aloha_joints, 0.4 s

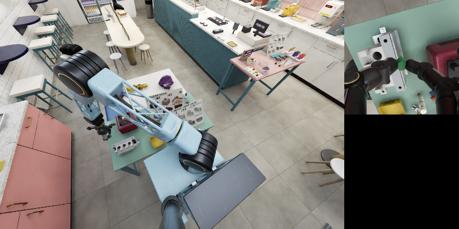R joints -35 54 3 99 3 22 56, 607 434 253, 3 9 -99, 92 -38 -1, 10, tips 0 -18 174, 30 96 176, 0 15 176, -30 102 174. Torso joints 867. Base. Camera 0 167 1165, 47 -28 -84, -51 -86 0
[-0.615, 0.951, 0.046, 1.731, 0.051, 0.378, 0.985, 0.07, 0.000, -0.018, 0.174, 0.030, 0.096, 0.176, 0.000, 0.015, 0.176, -0.030, 0.102, 0.174, 0.867, 0.000, 0.000, 0.000]

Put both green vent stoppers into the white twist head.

[-0.677, 1.039, 0.047, 1.727, 0.063, 0.286, 1.007, 0.00, 0.000, 0.009, 0.160, 0.030, 0.096, 0.176, 0.000, -0.026, 0.151, -0.030, 0.108, 0.169, 0.867, 0.000, 0.000, 0.000]
